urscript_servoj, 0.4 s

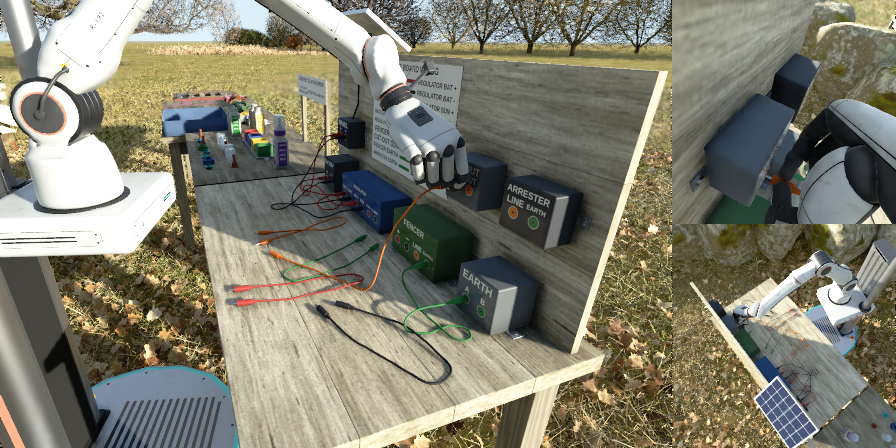R joints -3 34 90 143 -44 -56, 798 -42 218, 30 15 -94, 37 -93 -3, 0, tips 26 52 155, 26 78 157, 9 64 88, -15 62 79, -32 60 72. Torso joints 591. Base. Camera 520 -806 495, 6 91 -42, 100 -7 0
servoj([-0.0595, 0.5853, 1.5651, 2.4943, -0.7729, -0.9699])
rq_move(255)
set_thumb([0.026, 0.052, 0.155])
set_index([0.026, 0.078, 0.157])
set_middle([0.009, 0.064, 0.088])
set_ring([-0.015, 0.062, 0.079])
set_little([-0.032, 0.060, 0.072])
set_torso([0.591])
set_base([0.000, 0.000, 0.0000])

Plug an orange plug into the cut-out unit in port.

servoj([-0.0649, 0.6051, 1.5293, 2.5138, -0.7890, -0.9847])
set_thumb([0.029, 0.075, 0.142])
set_index([0.031, 0.057, 0.143])
set_middle([0.009, 0.064, 0.089])
set_ring([-0.015, 0.061, 0.079])
set_little([-0.031, 0.060, 0.072])
set_base([0.000, 0.000, 0.0003])
